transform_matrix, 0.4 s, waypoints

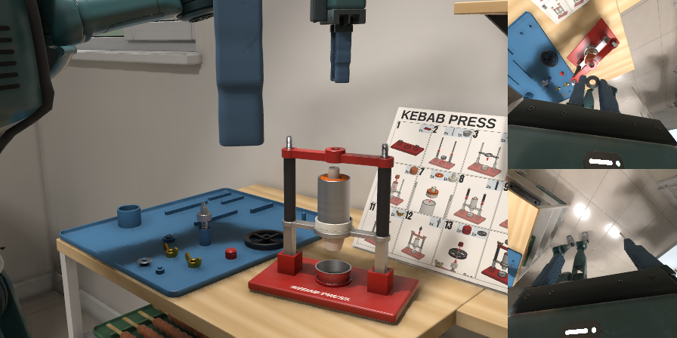R 378 -325 383, 0 0 -100, 0 -100 0, 110. L 533 215 357, -1 0 -100, 2 -100 0, 24. Base. Camera 376 -652 425, 3 97 -24, 100 -3 -2
right matrix: 1.000 -0.001 0.001 0.378 -0.001 -1.000 -0.001 -0.325 0.001 0.001 -1.000 0.383; gripper: 0.110
left matrix: 1.000 0.021 -0.014 0.533 0.021 -1.000 0.001 0.215 -0.014 -0.001 -1.000 0.357; gripper: 0.024
base: 0.000 0.000 0.000

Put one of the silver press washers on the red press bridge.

right matrix: 1.000 -0.001 0.001 0.378 -0.001 -1.000 0.000 -0.325 0.001 0.000 -1.000 0.383
left matrix: 0.999 0.035 -0.002 0.589 0.035 -0.999 0.001 0.181 -0.002 -0.001 -1.000 0.329; gripper: 0.015
